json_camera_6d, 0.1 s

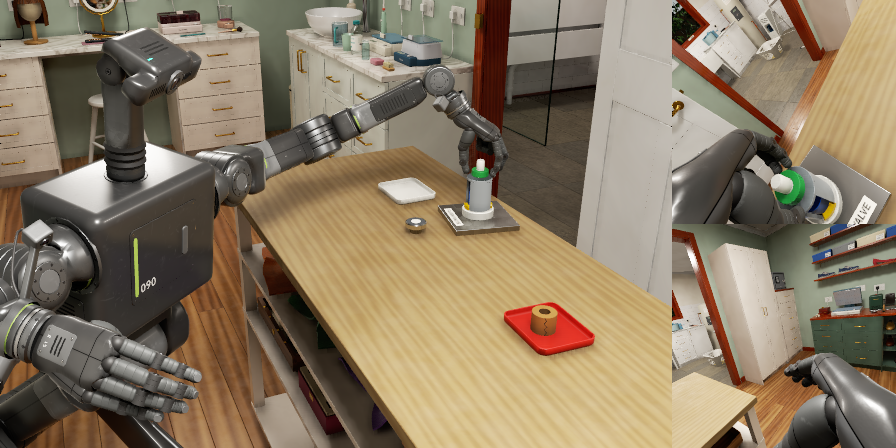R -186 160 803, 76 38 52, 54 6 -84, 96, tips 15 -12 123, 21 106 124, 4 106 125, -13 107 122, -28 104 102. L 328 -126 1640, 2 91 41, -97 -9 24, 45, tips 15 -17 124, 24 -77 126, 6 -77 125, -10 -40 59, -22 -40 54. Base. Camera 699, -2 -91 -41
{"right": {"position": [-0.186, 0.160, 0.803], "rotation": [0.349, -0.924, 0.159, 0.543, 0.061, -0.837], "gripper": 0.096, "thumb": [0.015, -0.012, 0.123], "index": [0.021, 0.106, 0.124], "middle": [0.004, 0.106, 0.125], "ring": [-0.013, 0.107, 0.122], "little": [-0.028, 0.104, 0.102]}, "left": {"position": [0.328, -0.126, 1.640], "rotation": [-0.253, 0.401, -0.880, -0.967, -0.088, 0.238], "gripper": 0.045, "thumb": [0.015, -0.017, 0.124], "index": [0.024, -0.077, 0.126], "middle": [0.006, -0.077, 0.125], "ring": [-0.010, -0.040, 0.059], "little": [-0.022, -0.040, 0.054]}, "base": [0.000, 0.000, 0.000]}

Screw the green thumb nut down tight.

{"right": {"position": [-0.186, 0.160, 0.802], "rotation": [0.348, -0.924, 0.158, 0.543, 0.061, -0.838], "gripper": 0.096, "thumb": [0.015, -0.012, 0.123], "index": [0.021, 0.106, 0.124], "middle": [0.004, 0.106, 0.125], "ring": [-0.013, 0.107, 0.122], "little": [-0.028, 0.104, 0.102]}, "left": {"position": [0.328, -0.126, 1.641], "rotation": [0.116, 0.405, -0.907, -0.993, 0.066, -0.098], "gripper": 0.051, "thumb": [0.015, -0.014, 0.124], "index": [0.024, -0.080, 0.126], "middle": [0.006, -0.080, 0.125], "ring": [-0.010, -0.041, 0.063], "little": [-0.021, -0.040, 0.057]}, "base": [0.000, 0.000, 0.000]}
